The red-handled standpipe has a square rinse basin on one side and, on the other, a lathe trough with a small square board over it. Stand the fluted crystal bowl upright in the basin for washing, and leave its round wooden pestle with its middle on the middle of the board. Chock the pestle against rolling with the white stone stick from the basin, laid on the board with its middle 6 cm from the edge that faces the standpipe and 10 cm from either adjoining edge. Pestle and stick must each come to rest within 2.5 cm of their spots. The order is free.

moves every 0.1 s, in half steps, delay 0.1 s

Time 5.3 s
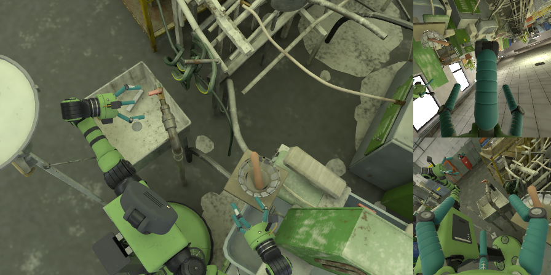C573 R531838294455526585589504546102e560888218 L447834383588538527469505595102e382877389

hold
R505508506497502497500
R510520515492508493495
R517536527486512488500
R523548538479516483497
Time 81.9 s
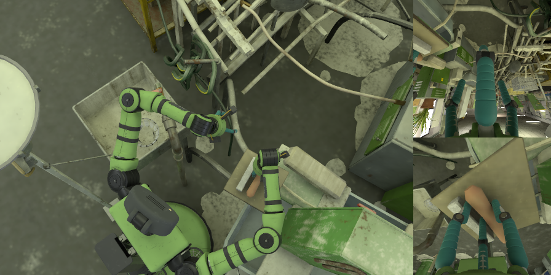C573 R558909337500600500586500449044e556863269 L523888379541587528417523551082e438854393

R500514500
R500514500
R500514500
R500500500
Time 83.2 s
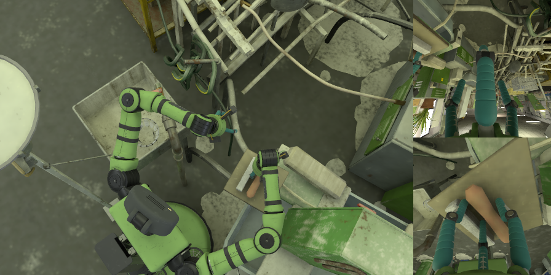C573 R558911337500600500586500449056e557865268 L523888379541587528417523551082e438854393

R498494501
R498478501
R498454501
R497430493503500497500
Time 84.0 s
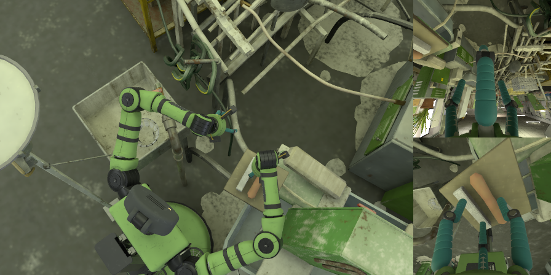C573 R555895333505600508586500449071e556857261 L523888379541587528417523551082e438854393

R467444424530500483505
R468454428527500483500
R470462437524500486503
R473468447523500487500
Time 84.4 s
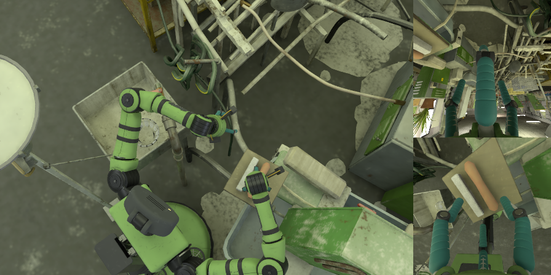C573 R550886320515596525586500449080e557855243 L523888379541587528417523551082e438854393

R478472453520500489500
R482476458517500492503
R485480466512500493500
R490488478
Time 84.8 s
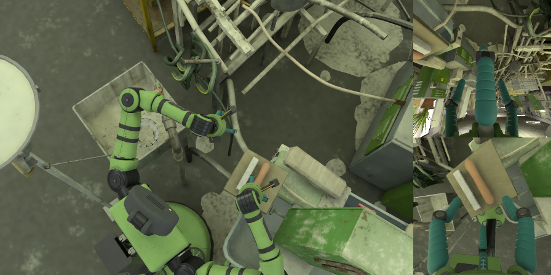C573 R547882314520592534586500449082e557855234 L523888379541587528417523551082e438854393

R494494489503500497500
hold
hold
hold
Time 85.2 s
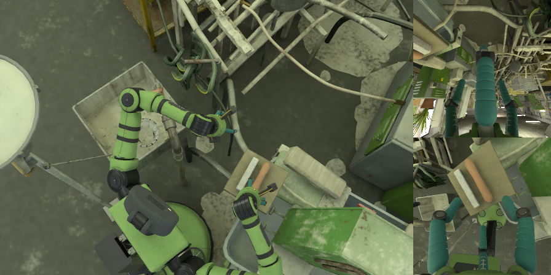C573 R546881312522591536586500449082e557855230 L523888379541587528417523551082e438854393

hold
hold
hold
hold
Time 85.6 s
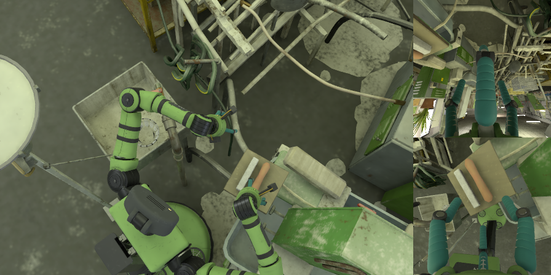C573 R546881311522591536586500449082e557855230 L523888379541587528417523551082e438854393

hold
hold
hold
hold
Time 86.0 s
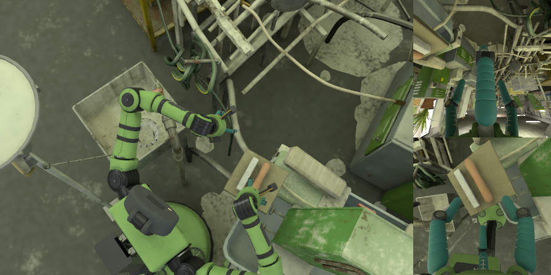C573 R546881312522591536586500449082e557855230 L523888379541587528417523551082e438854393

done
